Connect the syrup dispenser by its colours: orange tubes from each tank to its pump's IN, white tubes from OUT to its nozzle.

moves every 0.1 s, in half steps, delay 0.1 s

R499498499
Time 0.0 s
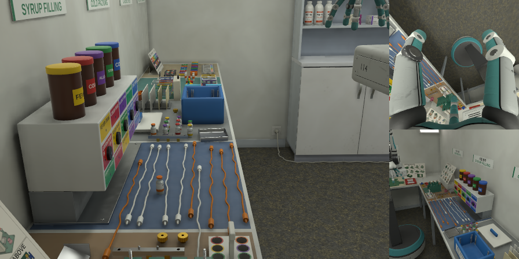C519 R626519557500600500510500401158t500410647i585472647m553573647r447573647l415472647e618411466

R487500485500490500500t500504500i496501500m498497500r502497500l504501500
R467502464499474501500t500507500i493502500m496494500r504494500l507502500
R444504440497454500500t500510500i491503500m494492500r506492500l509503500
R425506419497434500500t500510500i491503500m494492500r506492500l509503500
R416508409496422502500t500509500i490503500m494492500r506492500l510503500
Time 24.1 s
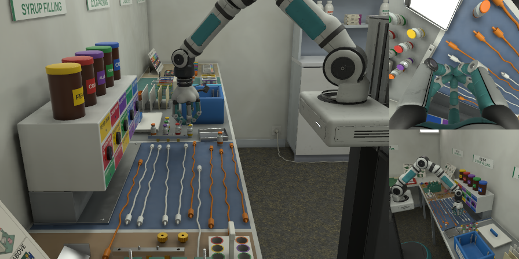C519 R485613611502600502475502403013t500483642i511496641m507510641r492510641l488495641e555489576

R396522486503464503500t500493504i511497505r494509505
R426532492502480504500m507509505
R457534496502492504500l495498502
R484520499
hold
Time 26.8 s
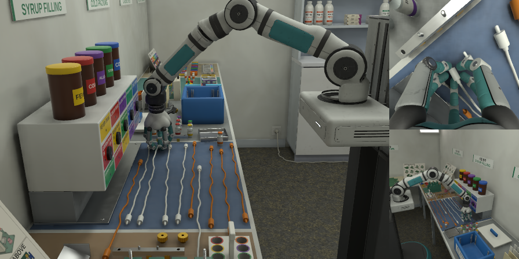C519 R464636609501598519498519402026t500478645i520494645m512516645r488516645l481494645e539509572

R502488491540500498500
R501490493540500501500r501499500
R502492491540500501500t500501500m499499500
R501494490540500498500l501500500
R501496490540500498500i499501500
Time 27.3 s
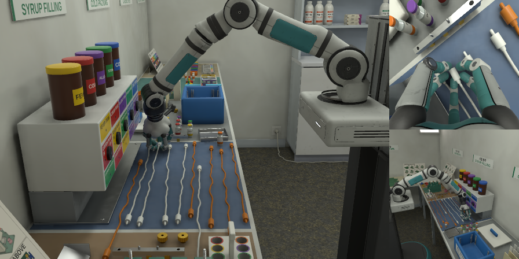C519 R464633608501585553498553415025t500479646i519494645m512516646r488516646l481494645e536510561

R501496493541500500500t500501500l501501500
R502496491540500501500
R501496490538500500500t500501500m499499500l501501500
R501496490538500500500t500502500i499500500r501499500
R501498493538500500500
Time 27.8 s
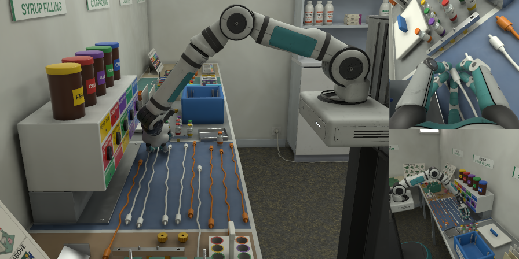C519 R464632606502561580499580439023t500480646i518494645m511515646r489515645l482495645e531520552

R501498496524500500500m499498499r501499499l501500499
R503500500508500500500t500500501i501499501m500501501r500501501l499499501
Rt500503501i498501501m498498501r501498501l502500502
Rt500504500
Rt500505500i496501500m498496500r502497500l504501500
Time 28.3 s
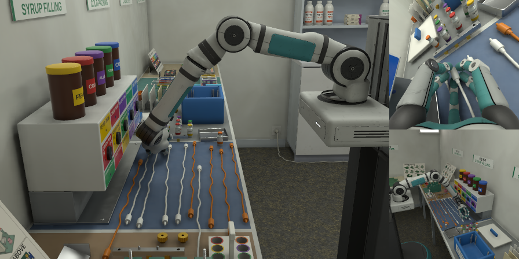C519 R464632605502548588499588452020t500482647i517494646m510515647r489515646l483494647e530524550

R501498501t500505500i496501500m497495500r503496500l505502500
Rt500505500i496501500m500499500r501500500l505502500
R501496501t500499500i496501500l505502500
Rt500499499i495502500l501500499
R503496500t500503498i498501498m496496497r503497498l504501497
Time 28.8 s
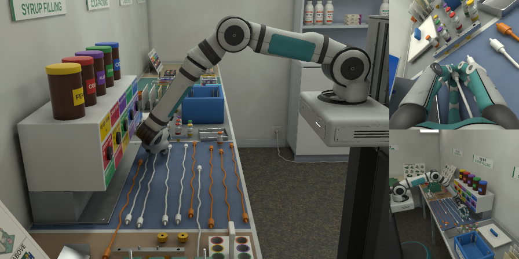C519 R464631605502548588499588452016t500486647i513496647m510513648r490514647l487496648e530524550

R503494500t500512495i488504492m490487492r509488492l515505491
R501492501t500520489i477507482m483478482r516478483l526508482
R501486501t500525482i468510472m478471471r521471472l535511470
R503478503r520472473
R501472501m478472472l533511471
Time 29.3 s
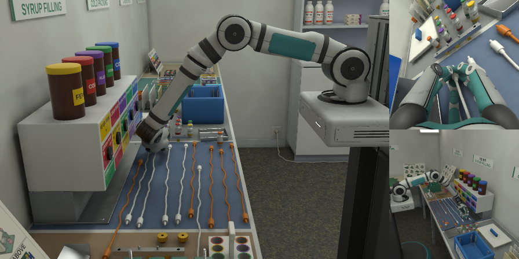C519 R464629605502548588499588452009t500491645i511497645m509511646r492511646l489496646e531522550

R501468501t500523483i469510474
R501476501
hold
hold
R501498501
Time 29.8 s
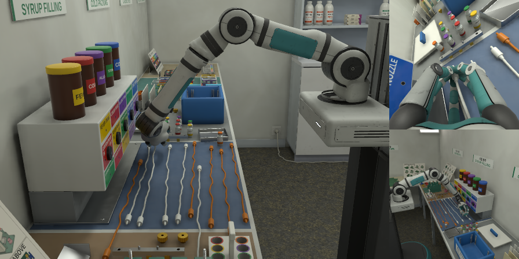C519 R464624605502548587499587452009t500491645i510497645m509511646r492511646l489496646e532518550

hold
hold
R503498503
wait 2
Ri470510475r521473473
R501498501
R503492500496498499500
R507480493481490494500
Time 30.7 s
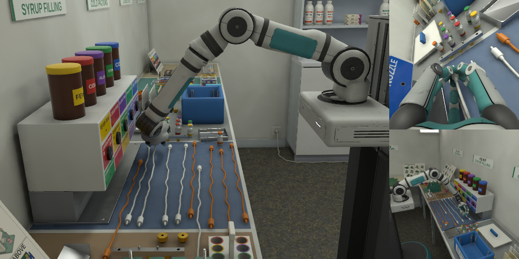C519 R464624606502549587499587451009t500491645i511497645m509511646r492511646l489497646e532517550

R511466485467480489500
R516456477453470486500
R517454472446464488500
R516456468449458496500
R513462466452454505500
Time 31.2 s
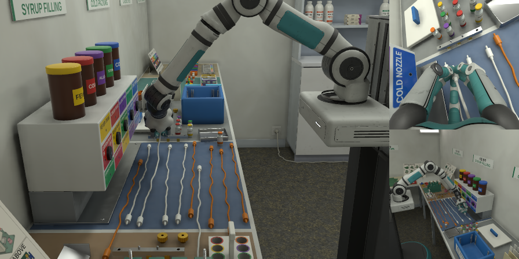C519 R467615599488577563522563426009t500491645i511497645m509511646r492511646l489497646e548492555

R514464461455452510500
R511468459464454518500
R511476456470456527500
R511484450470462535500
R508486444468472547500
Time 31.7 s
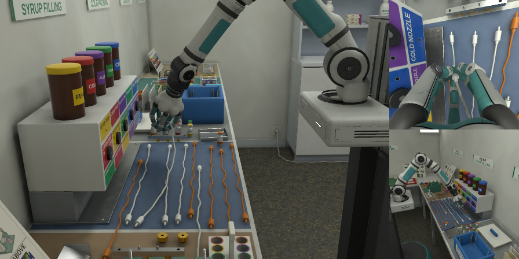C519 R469608586456587522547544423009t500491645i511497645m509511646r492511646l489497646e565477559

R506492437472474548500
R505500439488470546500i471510476m477473472l533512471
R500504441502468545500
R495504441516470545500
R492506441529472546500
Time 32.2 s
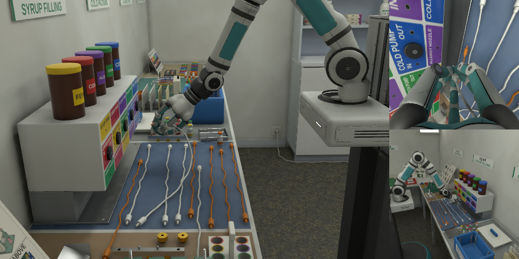C519 R468606569421562496548556432009t500491645i511497645m509511646r492511646l489497646e563478560

R479510437540474551500
R460516431550478555500
R452520437546484545500
R453520454524490525500
R464512475506494511500
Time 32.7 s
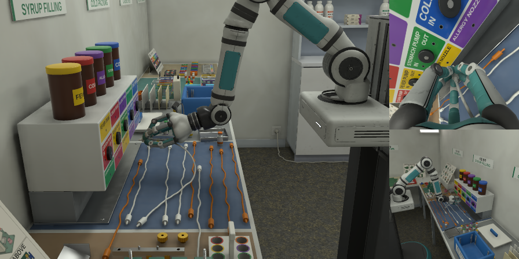C519 R458609552404527495527591469009t500491645i511497645m509511646r492511646l489497646e545495553

R484504491
hold
hold
R501500501
hold
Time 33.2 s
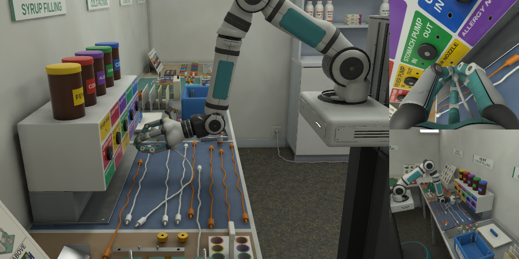C519 R454610550403525493525592470009t500491645i511497645m509511646r492511646l489497646e544497553

Ri471510477r522474473
hold
hold
R500498500
R496496502
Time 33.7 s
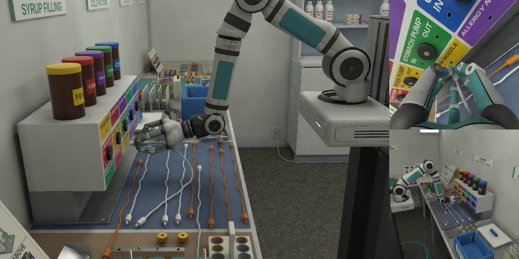C519 R454610550403525493525592470009t500491645i511497645m509511646r492511646l490497646e543497553

R493494502
R492496500500502500500
R492498500
R492498500
R490496502
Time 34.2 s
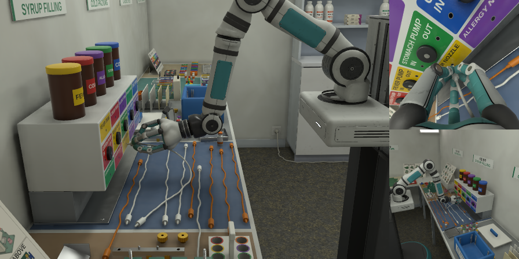C519 R452610550403525494525592470009t500491645i511497645m509511646r492511646l490497646e543497552

R490498502
R490500502
R490500502
R501498501
hold
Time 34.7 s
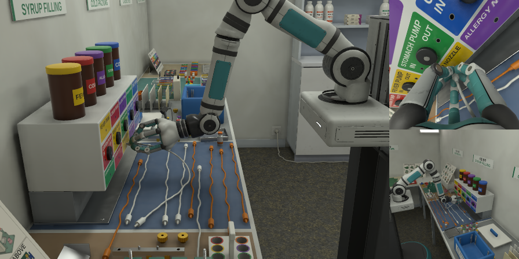C519 R450610550403524494525592470009t500491645i511497645m509511646r492512646l490497646e543498552

R504500501t501523482i472510477m476473471
hold
hold
hold
R496500502
R490500502
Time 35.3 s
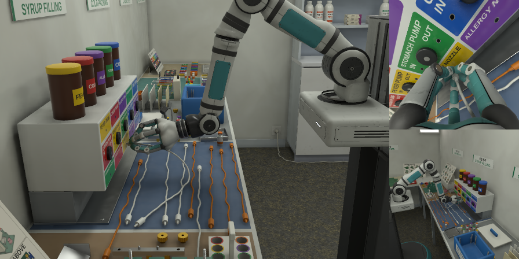C519 R450610550403524494525592470009t500491645i511497645m509511646r492512646l490497646e543498552

R482498502
R476498502
R472498501t500522484i469509474m479472472r520472473l533510472
R468498503
R468498503
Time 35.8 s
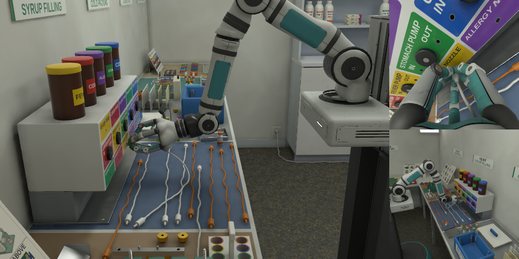C519 R449610550403525494526592470009t500492644i511497645m509511646r492512646l490497646e543498552

hold
hold
R490500502500500500500t500517489i476508482m483478481r516478482l526508481
R503500503t500506497i491503495m494492495r506492495l510503495
R506500503499500499500t500500499i500501500m499500500r501500500l500501500
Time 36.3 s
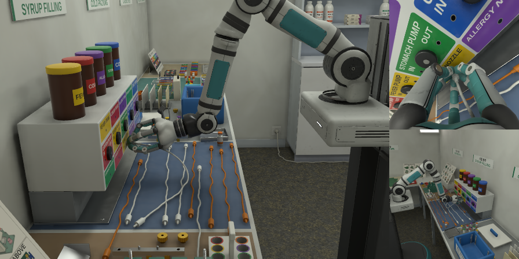C519 R448609550403525494526592470010t500490645i511497645m509511646r492512646l489497646e543498552

R507500501t500500499i500500499m500500499r500500499l500500499
R511500502t500500499i500500499m500500499r500501499l500500499
R518498501t500500499i500500499m500500499l500500499
R528494502t500499499i502500500m501502500r499502500l499501499
R535488500t500493500i507498500m504506500r496506500l494499499
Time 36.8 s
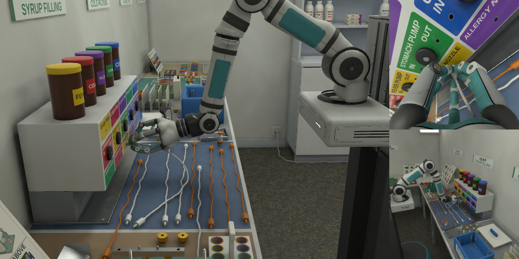C519 R452609550404526494527591469014t500488645i513496645m511512646r491514646l487496646e544496552

R537480501t500488500i511497500m505509500r494508500l489497499
R537476501t500490501i509497500m503507500r495506500l491497500
R524482500t500494501i505498501r498502501l494498501
Rl498499501
R501498501
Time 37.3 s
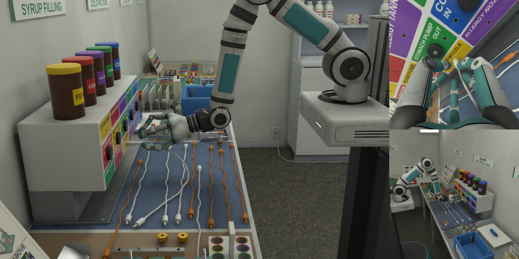C519 R459606550404526494527591469034t500476646i523493646m515520646r485520647l477493646e548491552

Rm499500500
hold
Rm499499501
R510494498487504496500
R522488491467510486500
R529484475444518475500
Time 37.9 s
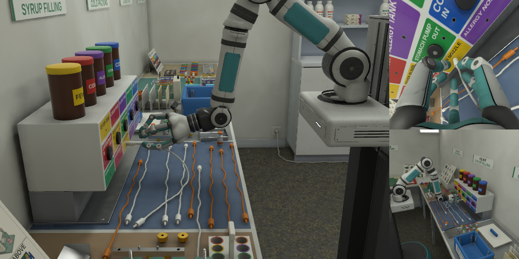C519 R461605549405530494529586458033t500476646i523492646m515520648r486520647l477493646e550489552

R528484458424526468500m498499499
R522486447414532464500m498500499
R513490444414536464500m498501499
R509494446416542464500
R506496449421546462500m501501500
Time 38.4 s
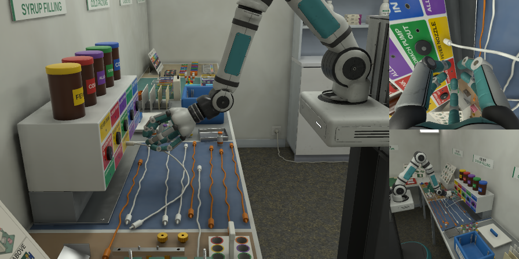C519 R466603537414550491527529408032t500476646i523492646m513519646r486520647l477493646e560479546

R504496452425548463500
R502496453431552463500
R503496456438552464500
R503496465458538469500
R500496476481520474500
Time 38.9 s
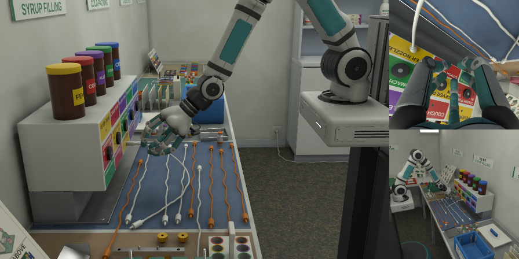C519 R467603523431571488478464410033t500476646i523492646m514520647r486520647l477493646e567475540

R501496479493508475500
R500496476495504476500
R499498469495510470500
R498498458494520459500
R499498450490534455500
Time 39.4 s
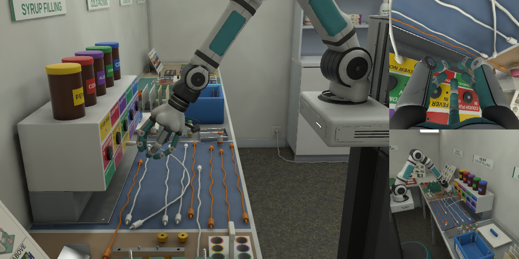C519 R467603514452587490457467416033t500476646i523492646m514520647r486520647l477493646e566476537

R501498452481556458500
R501498455476572464500
R501500455478580468500
R501502452482584470500
R499502448486586468500
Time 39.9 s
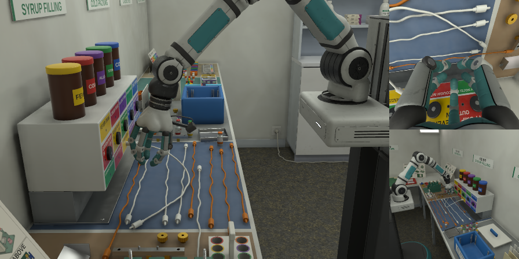C519 R467604501479598494408479468033t500476646i523492646m514520647r486520647l477493646e559483530

R498502443490588469500
R496508434495582470500
R494514421498570476500
R489524427499548486500
R484532450
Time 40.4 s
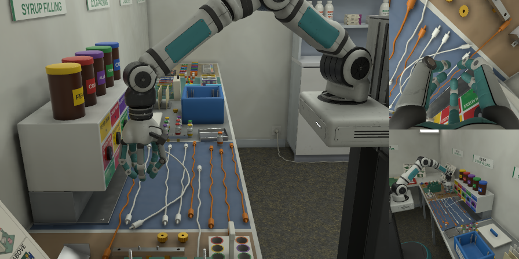C519 R465608482500600497406501534033t500476646i523492646m514520647r486520647l477493646e549498520

R485528478
R494512495
hold
hold
hold
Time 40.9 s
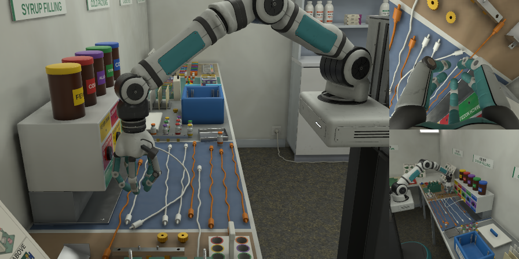C519 R463612479500600497407501536033t500476646i523492646m514520647r486520647l477493646e546502518

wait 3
R500526506500526500500
R499552507500550500500
R499558507500552500500
R499546507499544501500
R502526507499526501500
